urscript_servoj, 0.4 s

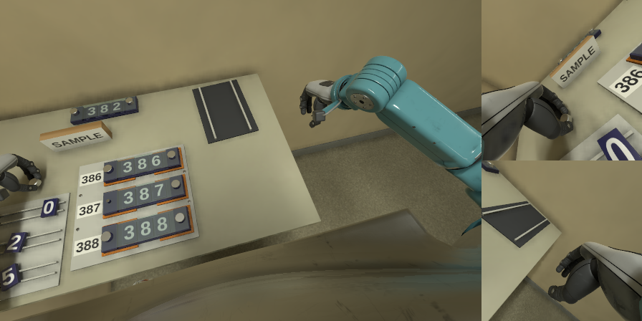R joints 19 50 -21 126 30 -79 40, 454 -288 97, -1 0 -100, 100 0 -1, 30, tips 15 24 124, 21 69 126, 4 69 125. L joints 8 40 8 97 41 -63 -2, 485 446 27, 2 0 -100, -100 0 -2, 16, tips 15 -32 124, 21 -62 125, 4 -63 125. Torso joints 300. Base. Camera 134 -16 556, 46 -12 -88, -25 -97 0
servoj([0.3270, 0.8737, -0.3639, 2.1936, 0.5250, -1.3819, 0.6980]) # right
rq_move(175) # right
set_thumb([0.015, 0.024, 0.124]) # right
set_index([0.021, 0.069, 0.126]) # right
set_middle([0.004, 0.069, 0.125]) # right
servoj([0.1472, 0.6918, 0.1316, 1.6902, 0.7129, -1.0943, -0.0285]) # left
rq_move(213) # left
set_thumb([0.015, -0.032, 0.124]) # left
set_index([0.021, -0.062, 0.125]) # left
set_middle([0.004, -0.063, 0.125]) # left
set_torso([0.300])
set_base([0.000, 0.000, 0.0000])

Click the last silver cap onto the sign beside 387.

servoj([0.3264, 0.8734, -0.3643, 2.1927, 0.5245, -1.3809, 0.6978]) # right
set_thumb([0.015, 0.025, 0.124]) # right
set_middle([0.004, 0.070, 0.125]) # right
servoj([0.0594, 0.6526, 0.1559, 1.9825, 0.6136, -1.2545, 0.1360]) # left
rq_move(254) # left
set_thumb([0.015, -0.037, 0.123]) # left
set_index([0.021, -0.060, 0.124]) # left
set_middle([0.004, -0.061, 0.124]) # left
set_base([0.000, 0.000, 0.0001])
